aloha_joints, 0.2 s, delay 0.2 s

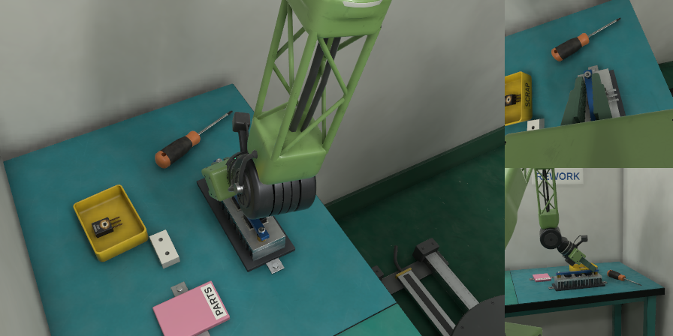R joints -9 42 128 -110 46 -13, 789 -53 62, 47 -61 -64, -79 -61 0, 13. Torso joints 599. Base. Camera 625 533 769, 12 -64 -76, -99 -17 -1
[-0.151, 0.731, 2.229, -1.925, 0.795, -0.223, 0.12, 0.599, 0.000, 0.000, 0.000]

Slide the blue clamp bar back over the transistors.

[-0.151, 0.733, 2.229, -1.927, 0.795, -0.220, 0.29, 0.599, 0.000, 0.000, 0.000]
